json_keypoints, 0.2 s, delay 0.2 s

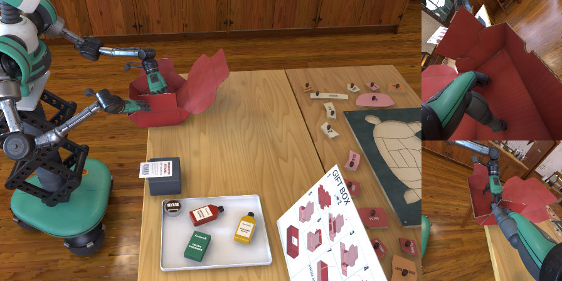R 454 -229 912, -6 12 -99, 55 83 6, 30, tips 55 104 74, 27 143 98, 4 153 102, -18 144 98, -40 122 87. L 557 20 815, 15 1 -99, -23 97 -2, 96, tips 16 12 122, 21 -105 124, 4 -106 126, -13 -107 122, -28 -105 102. Base. Camera 715 -1466 1892, 4 75 -66, 100 -6 -1
{"right": {"points": [461.3, -242.8, 1030.6, 440.3, -249.4, 910.1, 467.8, -208.3, 913.2], "thumb": [55.2, 103.6, 74.1], "index": [26.5, 143.3, 97.6], "middle": [4.1, 153.2, 101.9], "ring": [-17.6, 144.4, 97.5], "little": [-39.9, 121.7, 86.9]}, "left": {"points": [539.1, 18.2, 933.7, 543.9, 76.1, 813.7, 570.2, -36.9, 816.3], "thumb": [15.9, 11.6, 121.8], "index": [20.6, -105.4, 123.8], "middle": [4.4, -106.2, 125.8], "ring": [-12.8, -106.8, 121.6], "little": [-28.1, -104.7, 102.0]}, "base": [0.0, 0.0, 0.000]}

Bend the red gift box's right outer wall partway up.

{"right": {"points": [472.3, -236.8, 1032.2, 446.9, -245.7, 912.4, 473.1, -200.8, 914.8], "thumb": [55.1, 103.6, 74.1], "index": [28.5, 149.2, 86.4], "middle": [4.1, 153.3, 101.8], "ring": [-17.6, 143.7, 98.1], "little": [-40.5, 123.3, 84.4]}, "left": {"points": [539.2, 18.7, 926.0, 543.6, 72.8, 806.2, 568.0, -31.9, 808.1], "thumb": [18.1, 8.6, 122.6], "index": [20.6, -105.3, 123.8], "middle": [5.2, -103.2, 126.5], "ring": [-12.9, -106.7, 121.6], "little": [-28.8, -105.3, 101.9]}, "base": [0.0, -0.1, 0.000]}
